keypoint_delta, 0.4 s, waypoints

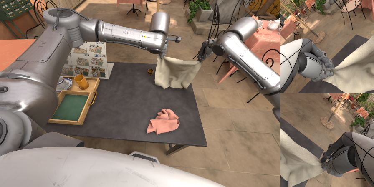R 360 402 530, 1 100 0, 2 0 100, 0, tips 18 46 133, 26 57 135, 6 55 134, -11 47 60. L 128 398 564, 1 100 0, -32 0 -95, 0, tips 17 -44 134, 27 -55 135, 7 -53 135, -12 -46 60. Base. Head 14 54. Camera 1458, 0 82 58, 100 0 0

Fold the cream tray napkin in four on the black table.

R501498500500499500499499500t501516493i497490496m500492496r500499501 L500498500498499499497499500t505461479i493518491m498518489 B500500500
